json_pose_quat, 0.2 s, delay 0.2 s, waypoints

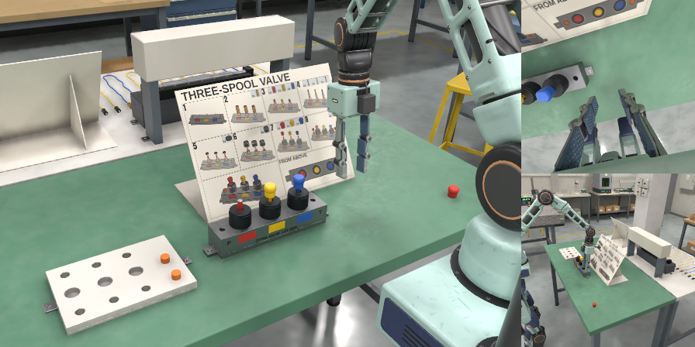R 484 -115 138, -14 1 -99, 0 -100 -1, 44. Base. Camera -267 583 695, 74 -46 -50, -52 -86 2
{"arm": {"position": [0.484, -0.115, 0.138], "rotation": [0.004, -0.997, 0.002, 0.071], "gripper": 0.044}, "base": [0.000, 0.000, 0.000]}

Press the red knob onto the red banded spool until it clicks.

{"arm": {"position": [0.473, -0.163, 0.128], "rotation": [0.003, -0.998, 0.001, 0.057]}}
